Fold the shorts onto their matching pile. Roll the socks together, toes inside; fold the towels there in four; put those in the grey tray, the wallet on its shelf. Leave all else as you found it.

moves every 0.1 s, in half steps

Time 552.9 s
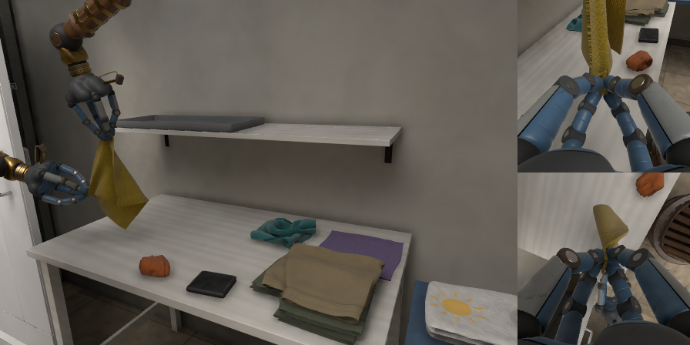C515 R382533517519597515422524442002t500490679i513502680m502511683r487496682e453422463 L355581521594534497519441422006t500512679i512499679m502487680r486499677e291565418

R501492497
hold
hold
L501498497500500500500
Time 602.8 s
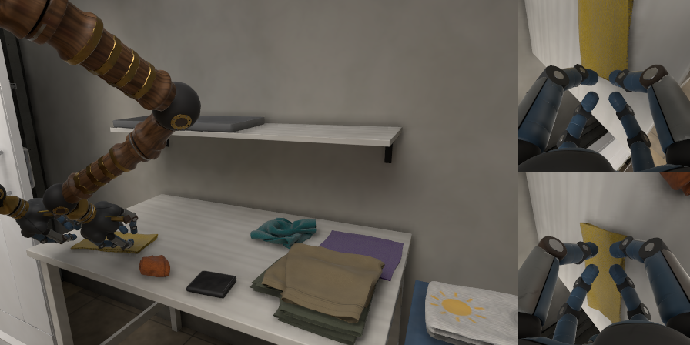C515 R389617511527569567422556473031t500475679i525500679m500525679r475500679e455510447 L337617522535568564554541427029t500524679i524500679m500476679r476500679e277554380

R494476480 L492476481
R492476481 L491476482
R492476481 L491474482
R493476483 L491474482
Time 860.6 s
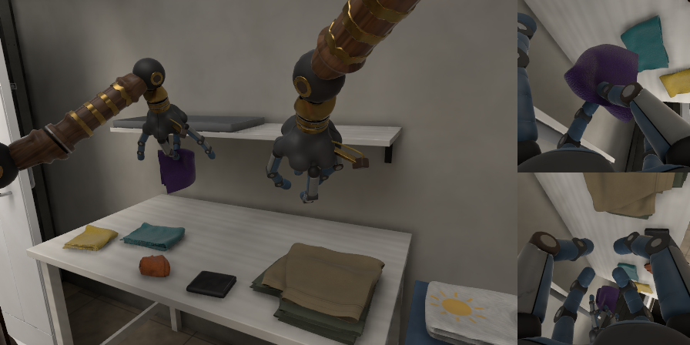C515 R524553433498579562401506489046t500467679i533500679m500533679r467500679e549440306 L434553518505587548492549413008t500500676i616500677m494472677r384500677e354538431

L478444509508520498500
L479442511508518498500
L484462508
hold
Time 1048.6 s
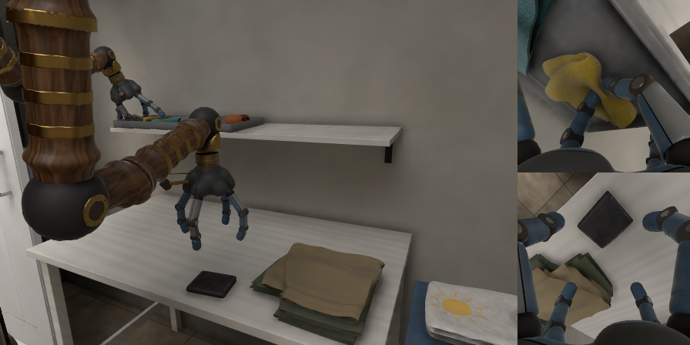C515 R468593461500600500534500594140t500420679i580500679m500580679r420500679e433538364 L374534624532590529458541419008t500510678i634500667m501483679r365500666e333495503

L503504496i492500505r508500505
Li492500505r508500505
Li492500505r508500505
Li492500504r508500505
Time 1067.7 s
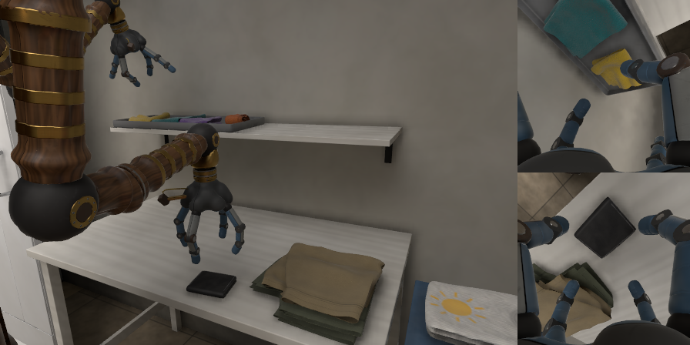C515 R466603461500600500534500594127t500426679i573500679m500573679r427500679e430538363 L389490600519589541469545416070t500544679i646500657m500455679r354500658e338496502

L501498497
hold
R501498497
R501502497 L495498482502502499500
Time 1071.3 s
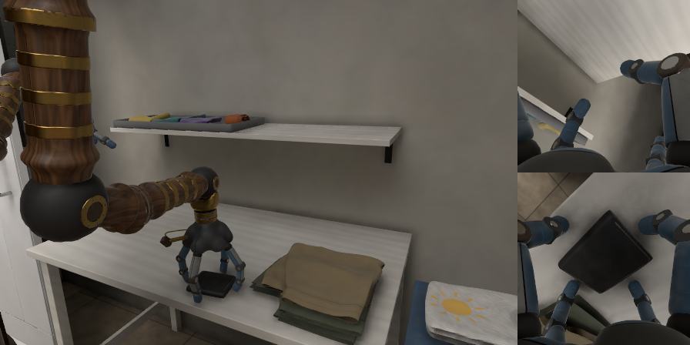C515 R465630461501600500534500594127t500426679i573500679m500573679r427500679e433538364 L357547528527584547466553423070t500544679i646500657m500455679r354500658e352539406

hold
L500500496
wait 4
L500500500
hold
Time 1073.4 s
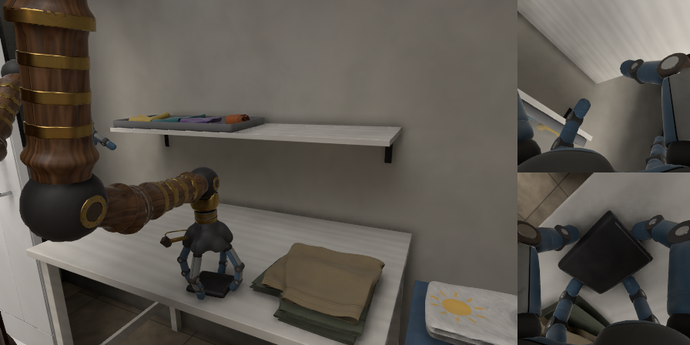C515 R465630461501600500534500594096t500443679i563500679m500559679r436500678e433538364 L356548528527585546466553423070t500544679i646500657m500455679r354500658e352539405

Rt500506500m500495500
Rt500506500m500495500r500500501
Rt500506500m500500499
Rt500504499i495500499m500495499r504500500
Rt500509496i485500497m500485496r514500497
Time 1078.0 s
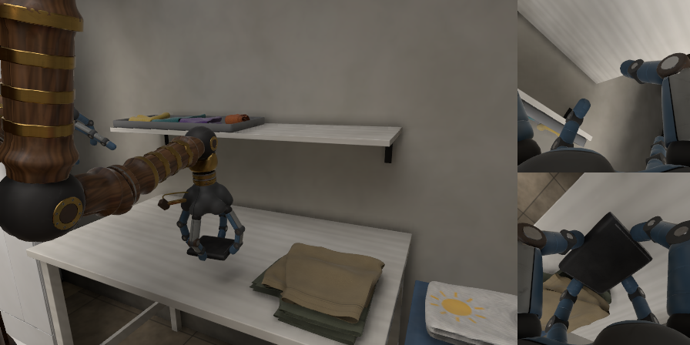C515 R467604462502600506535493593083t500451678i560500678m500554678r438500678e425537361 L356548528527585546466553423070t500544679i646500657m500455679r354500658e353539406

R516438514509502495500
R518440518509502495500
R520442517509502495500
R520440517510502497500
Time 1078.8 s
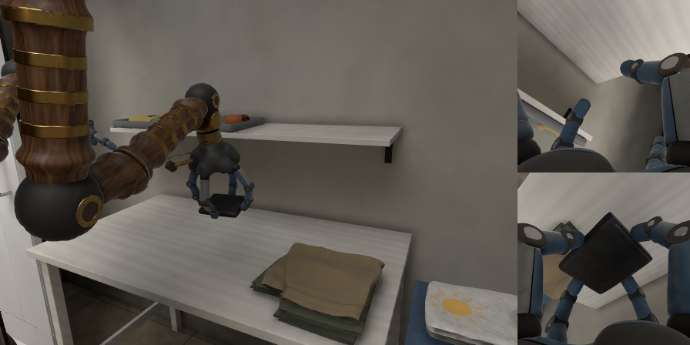C515 R475577471509597520536477590083t500451678i561500678m500554678r438500678e432538364 L357548528527584546466553423070t500544679i646500657m500455679r354500658e353539405

R521440514510502497500
R518440513510502497500
R521438514509502495500
R520438512509500495500
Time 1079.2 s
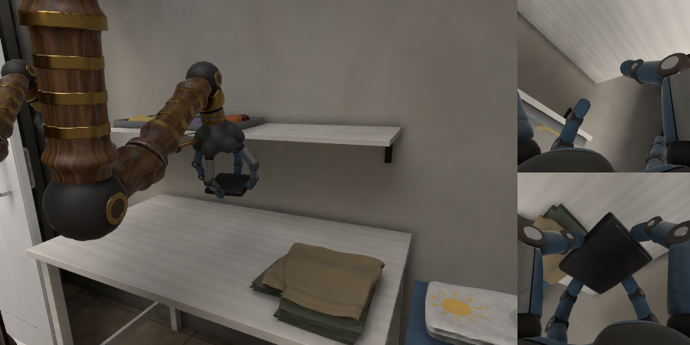C515 R480562475513595527537470588083t500451678i561500678m500554678r438500678e441539366 L357548528527584546466553423070t500544679i646500657m500455679r354500658e353539405

R521440514510500497500
R523442513510502497500
R524442515510502497500
R522442516510500497500
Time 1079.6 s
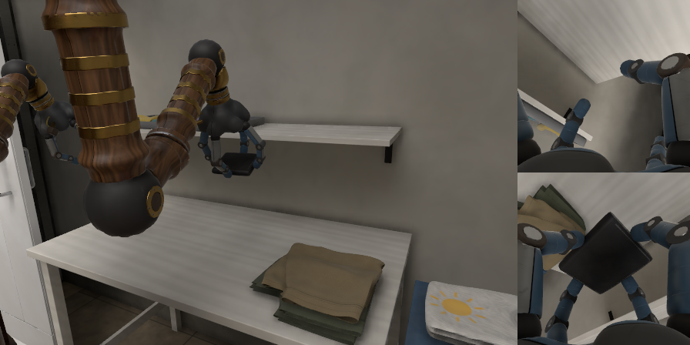C515 R485549479516593534537462585083t500451678i561500678m500554678r438500678e454539369 L357548528527584546466553423070t500544679i646500657m500455679r354500658e353539405

R524442519510500497500r523503495
R524448519508500498500e580490519
R516468510505500497500e554492513
Re518498504
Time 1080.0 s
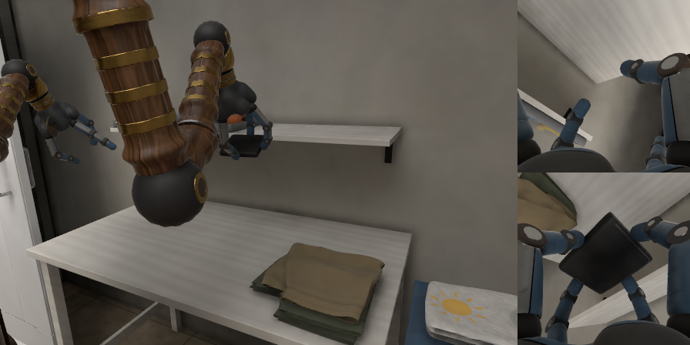C515 R490539483519590539536457583083t500451678i561500678m500554678r438500678e468537373 L357548528527585546466553423070t500544679i646500657m500455679r354500658e353539405

hold
hold
hold
R499498498
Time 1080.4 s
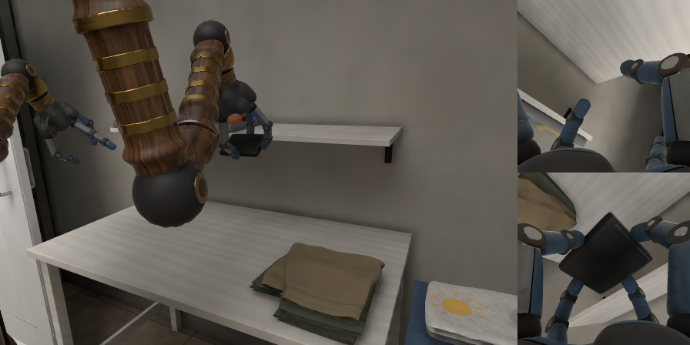C515 R490539483519590539536457583083t500451678i561500678m500554678r438500678e468537373 L356548528527584546466553423070t500544679i646500657m500455679r354500658e353539406

R507486505
R519466515503502501500
R528454524504502500500
R530450527
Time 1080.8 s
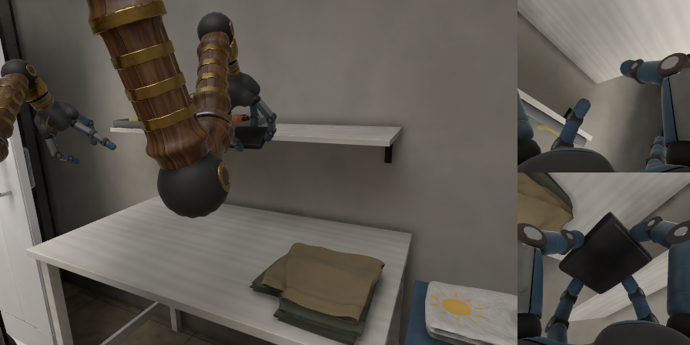C515 R493533487519589540537455582083t500451678i561500678m500554678r438500678e478535377 L357548528527584546466553423070t500544679i646500657m500455679r354500658e353539406

R529448530498500501500
R530450532498502501500
R531452533
R532456535499500503500
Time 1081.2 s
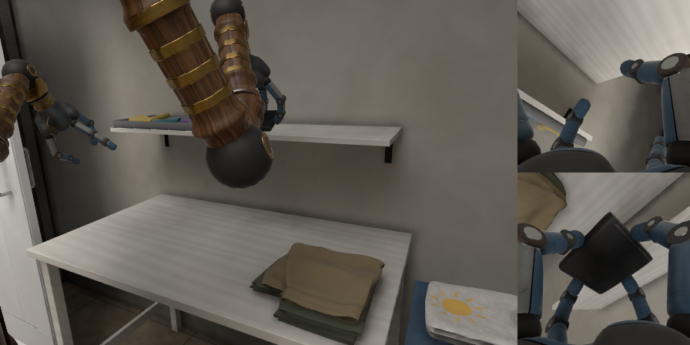C515 R500522494520590539538456582083t500451678i561500678m500554678r438500678e495526388 L357548528526585546466553423070t500544679i646500657m500455679r354500658e353539405

R533460537499500503500
R535466541500502500500e549458542
R537476544498502501500
R540484547496502505500
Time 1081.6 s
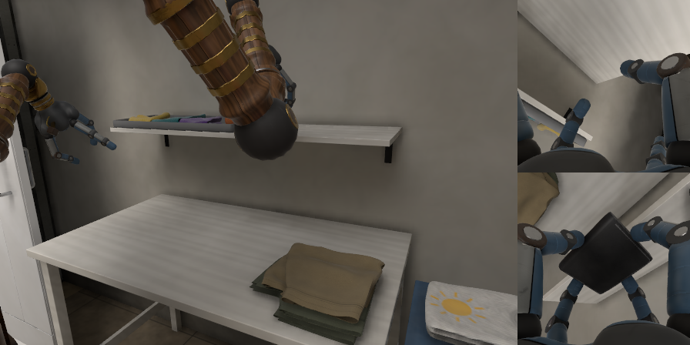C515 R507516503519591538539458582083t500451678i561500678m500554678r438500678e505517398 L357548528526584546466553423070t500544679i646500657m500455679r354500658e353539405

R541492549492502506500
R541496549489502506500
R541498549489502506500t500513496i475503494r522503495
R541498549488502506500
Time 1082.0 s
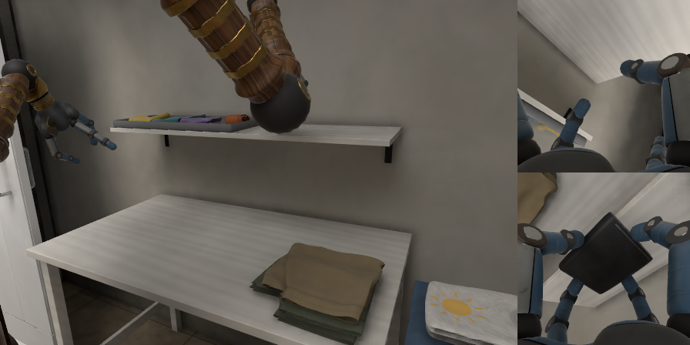C515 R518515515515595529543468584083t500451678i561500678m500554678r438500678e512507409 L357548528526585546466553423070t500544679i646500657m500455679r354500658e354539405

R539498549489502508500e527442551
R539498549489502508500
R541500549488502506500
R538500550488500506500
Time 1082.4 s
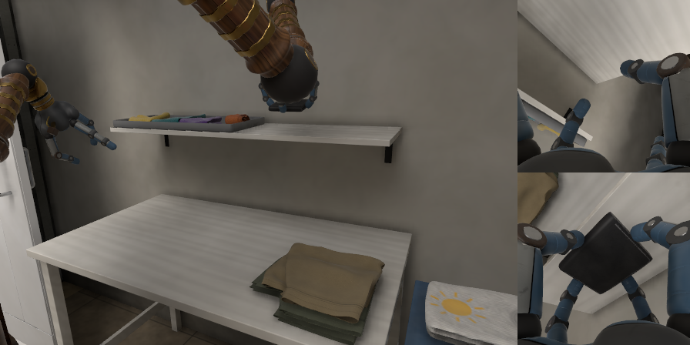C515 R525515525509598519546479586083t500451678i561500678m500554678r438500678e516494421 L357548528526585546466553423070t500544679i646500657m500455679r354500658e354539405

R538504550488500506500
R537514549489500506500
R535524545489500506500
R530530541488500506500
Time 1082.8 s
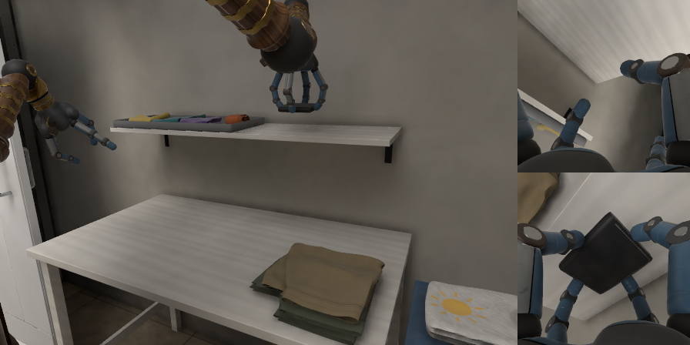C515 R535519538503600507547493588084t500451678i561500678m500554678r438500678e516479434 L357548528526585546466553423070t500544679i646500657m500455679r354500658e354539405

R524536533489500506500
R515542519494500501500
R506540508497500499500
R502530499
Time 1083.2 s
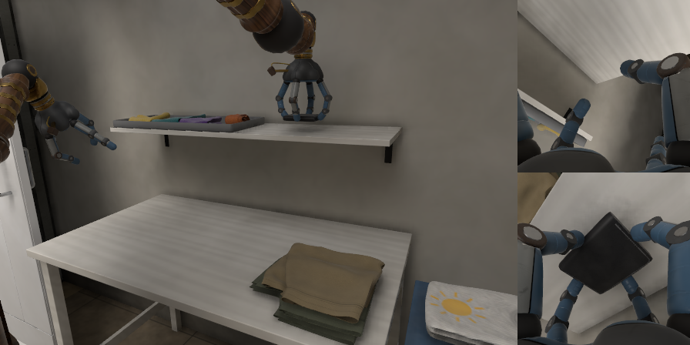C515 R538528543499600500547501588084t500451678i561500678m500554678r438500678e512470443 L357548528526585546466553423070t500544679i646500657m500455679r354500658e354539405

R500518496
R500508496
hold
hold
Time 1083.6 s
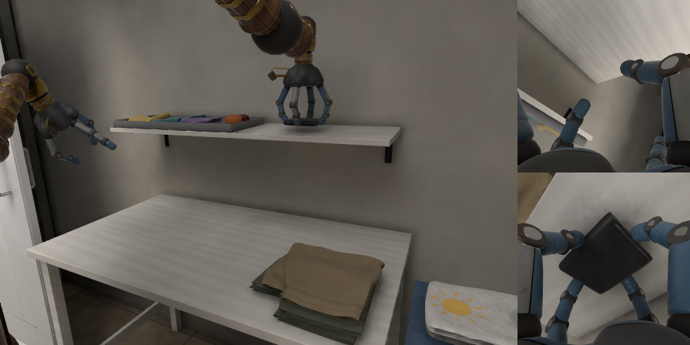C515 R538530543500600500547500588083t500451678i561500678m500554678r438500678e512471442 L357548528526585546466553423070t500544679i646500657m500455679r354500658e354539405

Ri475504493
hold
hold
R497498495
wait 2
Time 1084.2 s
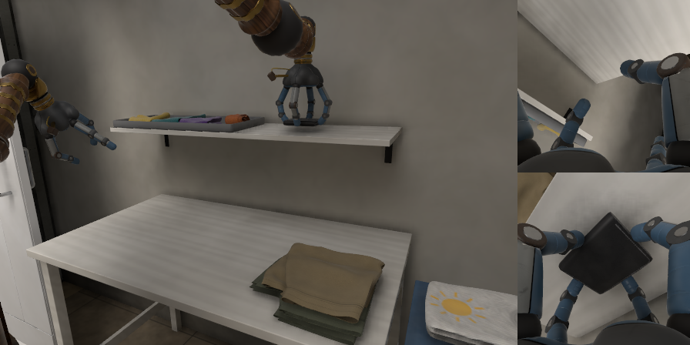C515 R538530543500600500547500588084t500451678i560501678m500554678r438500678e512472442 L357548528526585546466553423070t500544679i646500657m500455679r354500658e354539405

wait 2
R496500497
R496504497
R498504496
R500504496
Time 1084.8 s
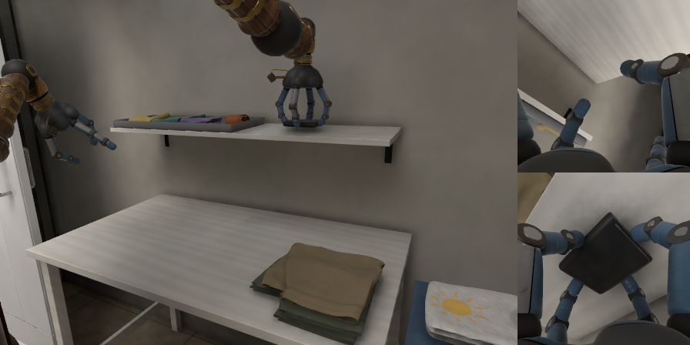C515 R538532543500600500547500588084t500451678i560501678m500554678r438500678e511472442 L357548528526585546466553423070t500544679i646500657m500455679r354500658e354539405

R498504496
R498504496
R498502496
R498504496
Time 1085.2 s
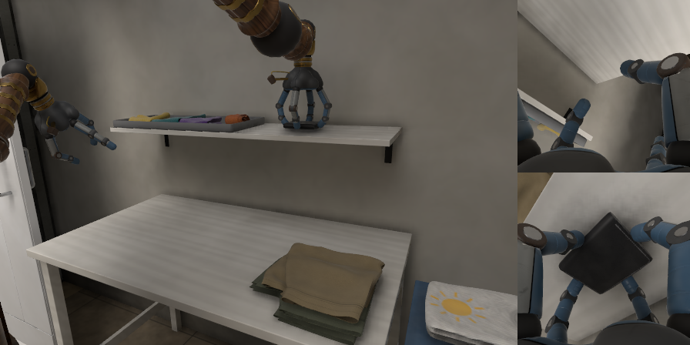C515 R538533543500600500547500588084t500451678i560501678m500554678r438500678e511472442 L357548528526585546466553423070t500544679i646500657m500455679r354500658e354539405

R498504496
R498504496
R498504496
R498504496
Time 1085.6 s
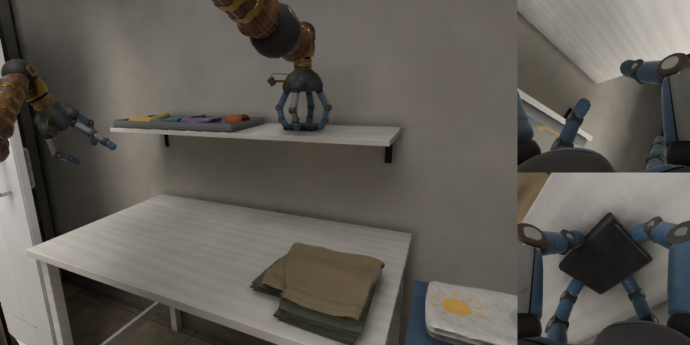C515 R538534543500600500547500588084t500451678i560501678m500554678r438500678e511473442 L357548528526585546466553423070t500544679i646500657m500455679r354500658e354539405

R498502496
R498504496
R499504498
R500506496
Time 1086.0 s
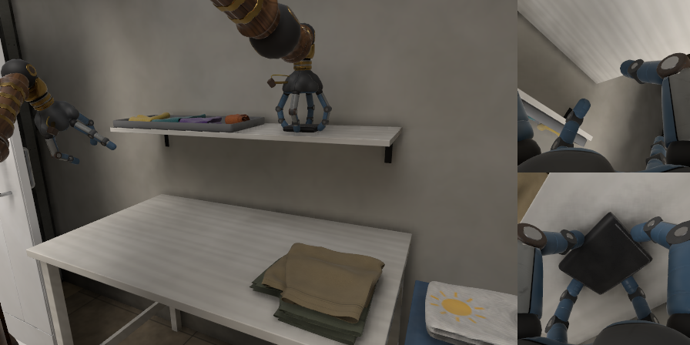C515 R538535543500600500547500588084t500451678i560501678m500554678r438500678e511473442 L357548528527584546466553423070t500544679i646500657m500455679r354500658e354539405

R498498496t501512496i474504493r521503496
Rt501512496i475504494
hold
R500498496
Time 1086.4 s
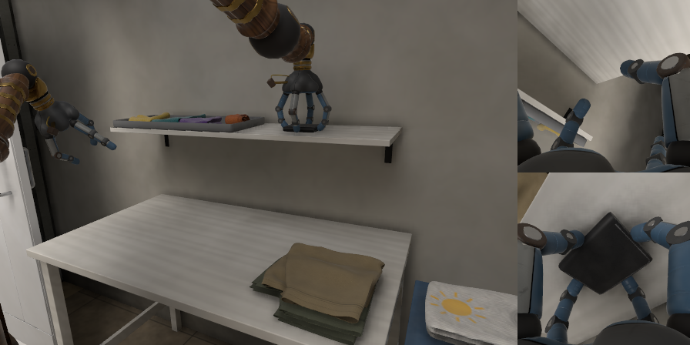C515 R538535544500600500547500588084t500451678i560501678m500554678r438500678e511473442 L357548528526585546466553423070t500544679i646500657m500455679r354500658e354539405

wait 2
Rt500507498i484502497m501484496r513502498
Rt500501500i497500500m500497500r502500500
Rt500499500i501500500m500501500r499500500
Rt500499500i501500500m500501500r499500500
Rt500499500i501500500m500501500r498500500
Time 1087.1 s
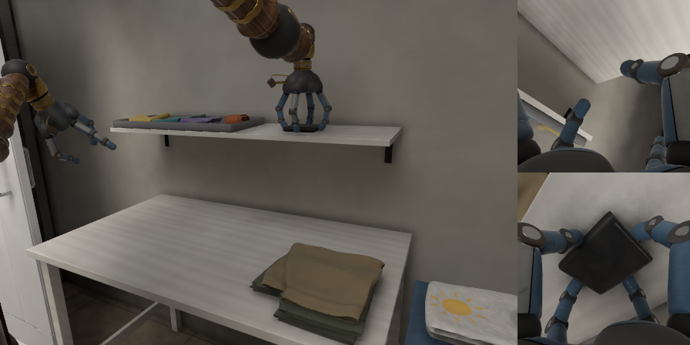C515 R538535543500600500547500588089t500448679i563500679m500557679r436500678e511473442 L357548528527585546466553423070t500544679i646500657m500455679r354500658e354539405

Rt500498500i502500500m500501500r498500500
Rt500489500i507500500m500507500r493500500
Rt500481500i514500500m500514500r488500501
Rt500480500i516500500m500518500r484500500
Rt500485500i513500500m500514500r485500500
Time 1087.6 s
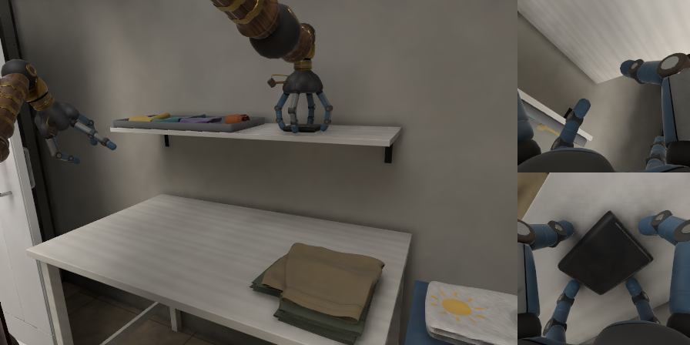C515 R538535543500600500547500588119t500431679i575500679m500570679r425500679e511473442 L357548528526585546466553423070t500544679i646500657m500455679r354500658e354539405

Ri505500500r488500500
Ri500499500r497500500
Ri497500500m500501500r502500500
Ri497500500r505500500
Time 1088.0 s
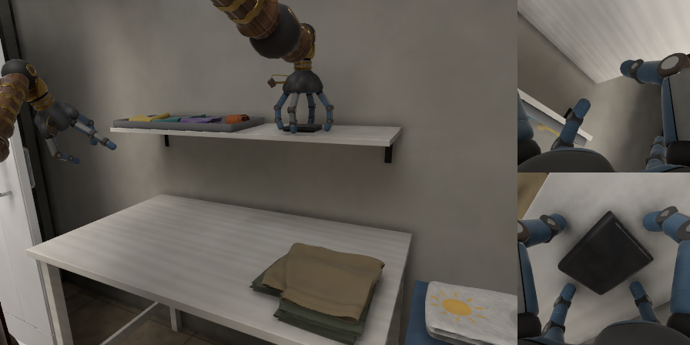C515 R538536543500600500547500588134t500423679i579500679m500577679r417500679e511473442 L357548528526585546466553423070t500544679i646500657m500455679r354500658e354539405

Rr505500500
Rr505500500
Ri499500500
hold
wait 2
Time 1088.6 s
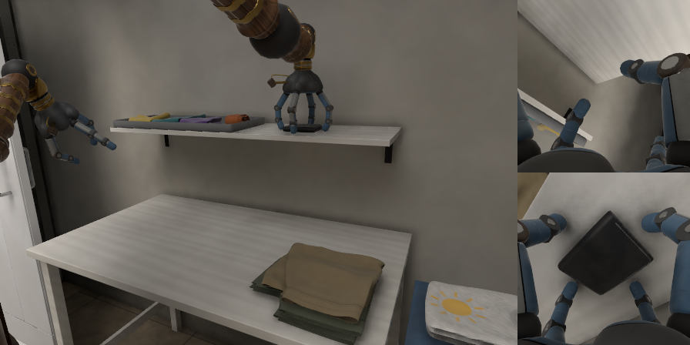C515 R538535543500600500547500588135t500423679i578500679m500577679r422500679e511473442 L357548528526585546466553423070t500544679i646500657m500455679r354500658e354539405

hold
hold
R498496496
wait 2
R498484496t500497500i502500500m500503500r498500500
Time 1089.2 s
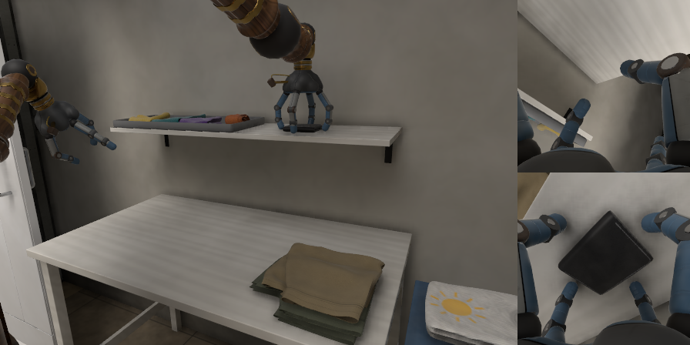C515 R538535543500600500547500588135t500423679i578500679m500577679r422500679e511473442 L357548528526585546466553423070t500544679i646500657m500455679r354500658e354539405

R498470496t500492500i508500500m500508500r492500500
R500454496t500488500i512500500m500512500r488500500
R499442494502500499500
R496438493504500498500
